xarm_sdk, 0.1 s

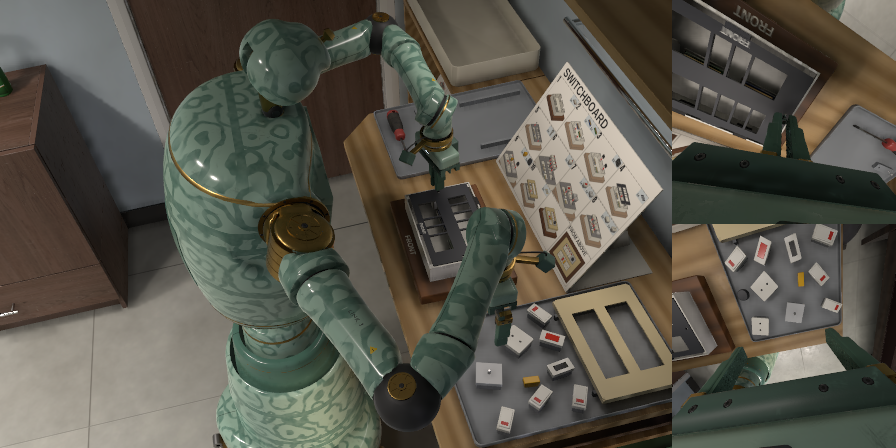R 384 -337 197, 0 0 -100, 0 -100 0, 110. L 420 77 112, 1 1 -100, -23 97 0, 8. Base. Camera 85 -1005 1242, 6 67 -74, 97 -21 -11
right.set_servo_cartesian([383.8, -337.3, 196.6, 180.0, 0.1, -0.1])
right.set_gripper_position(850)
left.set_servo_cartesian([420.3, 77.5, 111.7, 179.8, 0.7, -166.8])
left.set_gripper_position(60)
base.move(0.0, 0.0, 0.0)

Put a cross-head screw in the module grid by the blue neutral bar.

right.set_servo_cartesian([383.7, -337.2, 196.7, 180.0, 0.1, -0.1])
left.set_servo_cartesian([421.4, 78.2, 111.2, 179.8, 0.7, -166.3])
left.set_gripper_position(1)
base.move(0.2, -0.2, 0.0)
